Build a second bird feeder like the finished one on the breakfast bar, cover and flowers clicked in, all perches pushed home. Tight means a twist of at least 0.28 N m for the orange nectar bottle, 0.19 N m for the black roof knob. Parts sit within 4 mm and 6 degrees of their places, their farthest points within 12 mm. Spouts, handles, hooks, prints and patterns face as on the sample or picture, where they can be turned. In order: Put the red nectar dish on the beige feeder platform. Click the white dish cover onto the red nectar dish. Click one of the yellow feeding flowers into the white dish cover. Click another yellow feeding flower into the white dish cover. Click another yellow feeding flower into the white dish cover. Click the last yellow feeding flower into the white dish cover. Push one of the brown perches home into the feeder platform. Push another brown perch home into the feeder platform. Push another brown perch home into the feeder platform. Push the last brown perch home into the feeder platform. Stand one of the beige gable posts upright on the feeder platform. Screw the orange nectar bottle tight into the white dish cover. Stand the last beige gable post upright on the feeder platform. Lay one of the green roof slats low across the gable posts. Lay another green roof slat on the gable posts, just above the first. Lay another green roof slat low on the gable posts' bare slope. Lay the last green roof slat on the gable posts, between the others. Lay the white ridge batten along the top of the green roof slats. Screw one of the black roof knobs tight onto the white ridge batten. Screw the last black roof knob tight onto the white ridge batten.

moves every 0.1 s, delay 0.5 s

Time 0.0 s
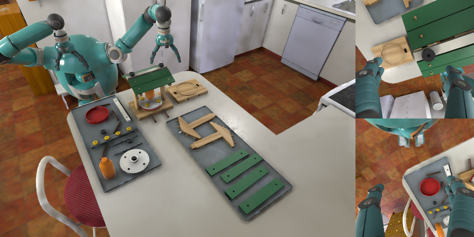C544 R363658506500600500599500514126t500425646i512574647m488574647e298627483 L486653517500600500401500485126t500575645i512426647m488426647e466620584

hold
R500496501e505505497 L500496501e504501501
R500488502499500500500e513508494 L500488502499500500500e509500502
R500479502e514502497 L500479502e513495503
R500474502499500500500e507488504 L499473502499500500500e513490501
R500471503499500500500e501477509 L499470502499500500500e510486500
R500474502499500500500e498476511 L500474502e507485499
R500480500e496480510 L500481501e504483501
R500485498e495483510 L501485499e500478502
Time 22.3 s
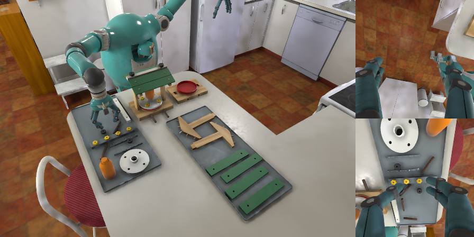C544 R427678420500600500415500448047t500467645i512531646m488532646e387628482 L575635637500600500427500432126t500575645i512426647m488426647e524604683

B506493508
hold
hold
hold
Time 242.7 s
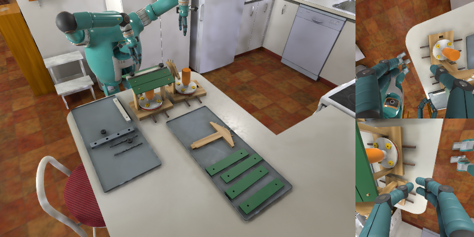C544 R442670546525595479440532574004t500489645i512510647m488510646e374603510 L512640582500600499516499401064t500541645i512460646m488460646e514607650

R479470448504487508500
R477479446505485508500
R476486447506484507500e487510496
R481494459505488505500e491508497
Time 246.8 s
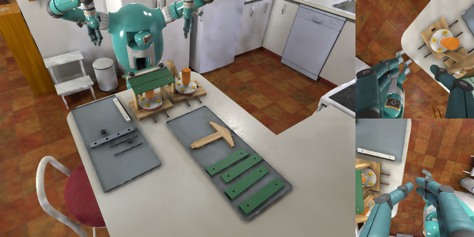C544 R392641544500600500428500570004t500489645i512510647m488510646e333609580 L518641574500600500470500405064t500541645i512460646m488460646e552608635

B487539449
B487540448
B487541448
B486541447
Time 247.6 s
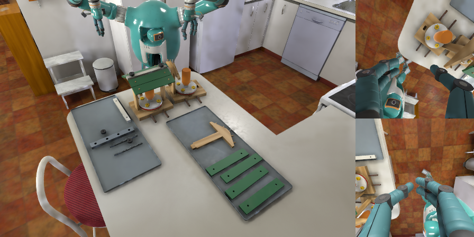C544 R390641575500600500452500588004t500489645i512510647m488510646e344609627 L520641567500600500443500418064t500541645i512460646m488460646e570608616

B486543445
B486543445
B486542446
B486542446
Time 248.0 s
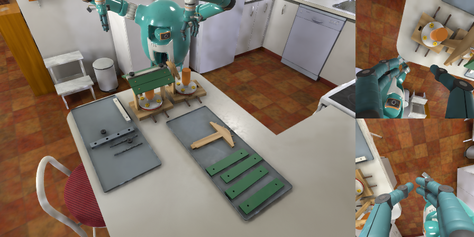C544 R393641592500600500467500594004t500489645i512510647m488510646e357609651 L520641564500600500431500428064t500541645i512460646m488460646e578608603

B486542446
B487541446
B487541447
B486541448
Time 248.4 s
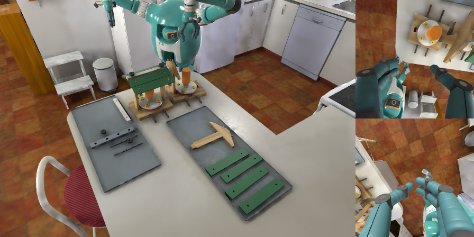C544 R399641609500600500483500598004t500489645i512510647m488510646e373609673 L520641560500600500420500440064t500541645i512460646m488460646e583608589

B486541447
B487540448
B487540449
B487539450
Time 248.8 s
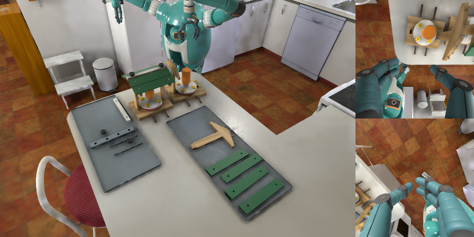C544 R408641624500600500499500600004t500489645i512510647m488510646e392609691 L519641556500600500411500454064t500541645i512460646m488460646e586608575

B487538451
B487538452
B488536453
B488535454
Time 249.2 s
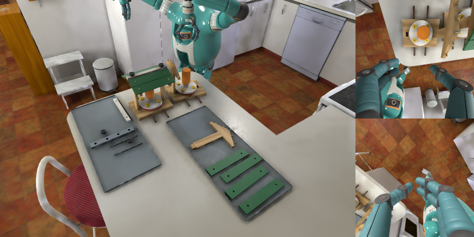C544 R418641637500600500515500599004t500489645i512510647m488510646e413609706 L517641553500600500405500469064t500541645i512460646m488460646e586608561

B488535455
B489534456
B489533458
B489532459
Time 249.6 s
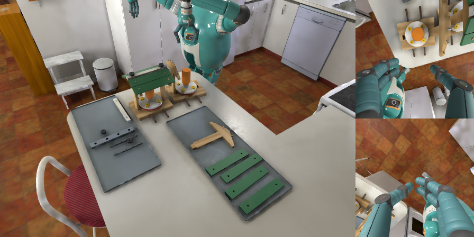C544 R430641648500600500529500596004t500489645i512510647m488510646e435609717 L515641549500600500401500483064t500541645i512460646m488460646e585608547

B489531460
B490529462
B490528463
B491527465
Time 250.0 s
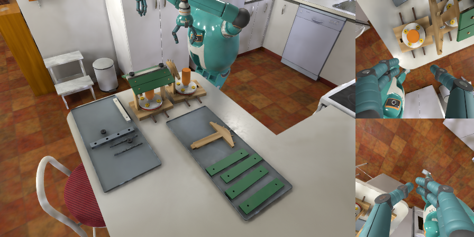C544 R442641656500600500542500591004t500489645i512510647m488510646e456609724 L513641547500600500400500497064t500541645i512460646m488460646e582608535

B491526467
B491525468
B492523470
B492521472
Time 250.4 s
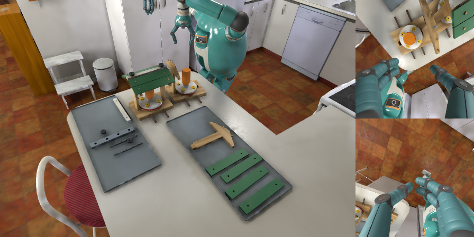C544 R453641662500600500552500585004t500489645i512510647m488510646e476609727 L511641545500600500400500509064t500541645i512460646m488460646e578608525

B493520474
B493519476
B494517478
B494516479
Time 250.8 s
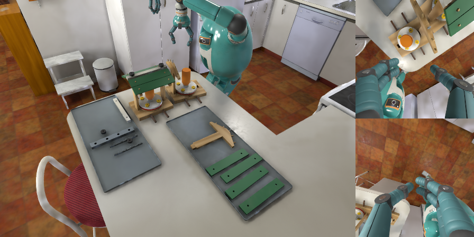C544 R463641666500600500561500579004t500489645i512510647m488510646e492609729 L508641544500600500402500519064t500541645i512460646m488460646e573608517

B495515481
B495513483
B496511486
B497509488
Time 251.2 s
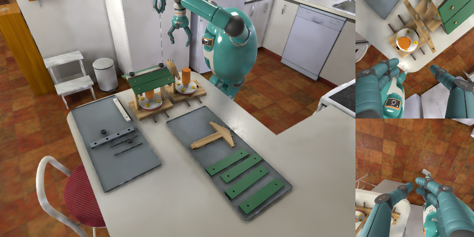C544 R471641668500600500567500574004t500489645i512510647m488510646e505609728 L507641543500600500404500527064t500541645i512460646m488460646e569608511

B497507490
B498506492
B498505494
B499503496
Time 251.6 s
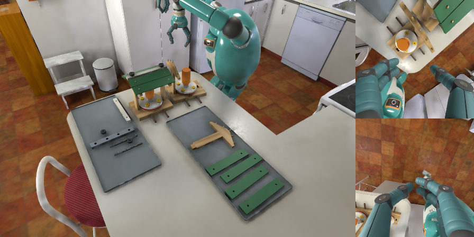C544 R477641669500600500571500570004t500489645i512510647m488510646e515609728 L506641542500600500405500532064t500541645i512460646m488460646e566608507

hold
hold
L501502494500495500500t500498500i500503500m500503500
L505506483500489500500t500495501i500505501m500505501
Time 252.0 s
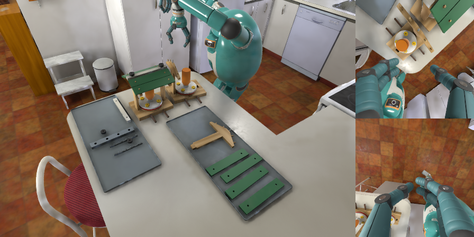C544 R480641670500600500573500568004t500489645i512510647m488510646e520609727 L505641542500600500406500535064t500541645i512460646m488460646e564608505

L510515466500480500500m500505500
L514523453500472500500t500495500i500505500m500505500
L516528446500467500500t500499500i500501500m500501500
L516529444500466500500t500491499i500507499m500507499
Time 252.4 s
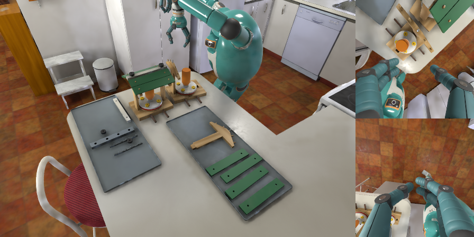C544 R481641670500600500574500568004t500489645i512510647m488510646e521609727 L505641542500600500407500536064t500541645i512460646m488460646e564608505

L516530443500465500500t500498500i500503500m500503500
L516530443499465500500t500492499i500507499m500507499
L516531443499465499500t500502500i500499500m500499500
L516530443500465500500i500499500m500499500
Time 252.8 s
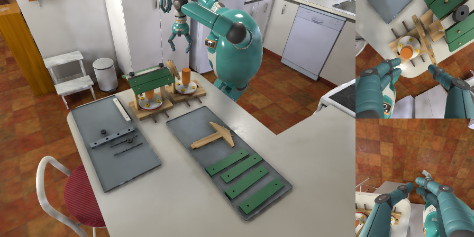C544 R481641670500600500574500568004t500489645i512510647m488510646e521609727 L508647529500600500400500508054t500536646i512465647m488465647e572612499

L516530444499465500500t500503501
L517530443499465500500
L517531444499466500500
L516531443499466500500
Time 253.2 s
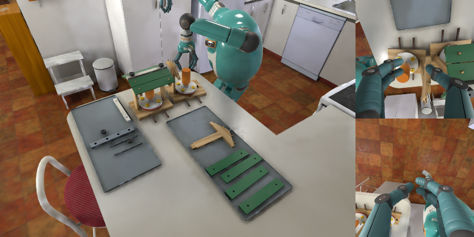C544 R481641670500600500574500568004t500489645i512510647m488510646e521609727 L515660505500600500409500458045t500531645i512469646m488469646e586619492

L516530444499465500500
L516530444499465500500e495503500
L516530444499465500500
L515529445499466501500
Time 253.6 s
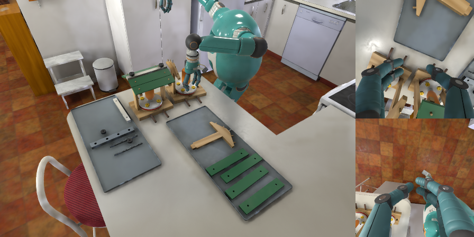C544 R481641670500600500574500568004t500489645i512510647m488510646e521609727 L522673480500600500443500418047t500533645i512469646m488469646e595624489

L515531448499469500500
L513530455499473500500
L509524470499481500500
L505515484499490500500
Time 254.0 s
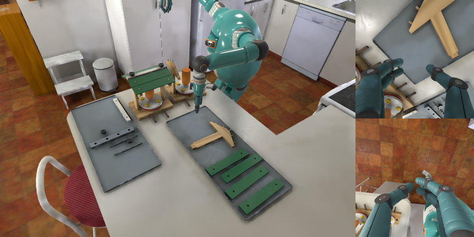C544 R481641670500600500574500568004t500489645i512510647m488510646e521609727 L530687456501600500492500400047t500533646i512469646m488469646e596626489

L501507494
L500502499
hold
hold
